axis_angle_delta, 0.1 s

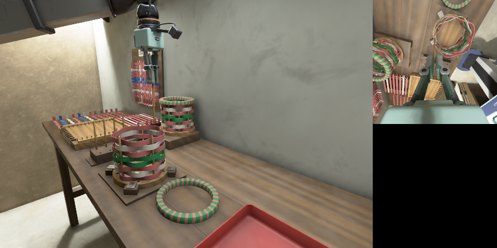R 690 -381 296, 1 -3 -100, -95 -31 0, 5. Base. Camera 364 -893 327, 65 71 -28, 74 -67 0

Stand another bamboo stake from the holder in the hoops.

position: 0.0 0.0 -2.1; rotation: -0.85 -0.51 -0.08 0.2; gripper: 0.0
base: 0.0 0.0 0.0
